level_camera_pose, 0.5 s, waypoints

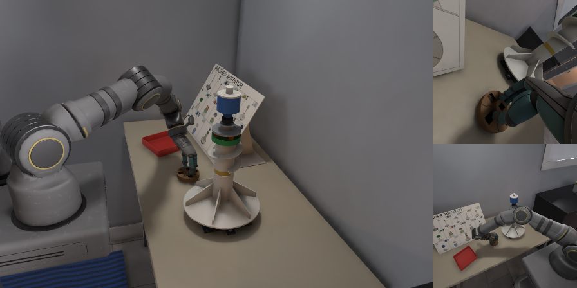R -61 622 989, 0 100 0, 55 0 -84, 22, tips 13 22 104, 17 56 105, 3 56 105. Base. Camera 657, 2 47 88, 100 -5 0
R485656497500600500555500416022t500500500i500500500m500500500 B500500500

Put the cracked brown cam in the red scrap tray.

R477645512500600500582500442006t502515496i500489497m500495498
